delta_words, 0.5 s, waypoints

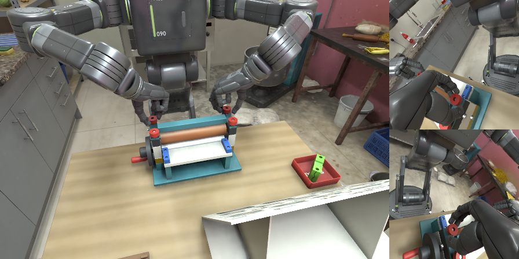R -126 369 489, 1 100 0, 52 0 85, 23, tips 13 29 124, 24 66 125, 7 68 125, -10 43 55, -22 42 51. L 93 371 536, 1 100 0, 93 -1 -38, 25, tips 16 -27 124, 24 -67 125, 7 -66 125, -10 -43 56, -22 -41 51. Base. Camera 1429, -1 64 76, 100 1 0

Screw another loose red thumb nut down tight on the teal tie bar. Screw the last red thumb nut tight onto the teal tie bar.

R right 2 up 1 away 1 ccw 37 close 1t503499500i500501500m499499500r500497511l501497509 L right 1 up 3 away 2 ccw 37 close 8t500493498i500504499m499503499r500502508l500502507 B500501500
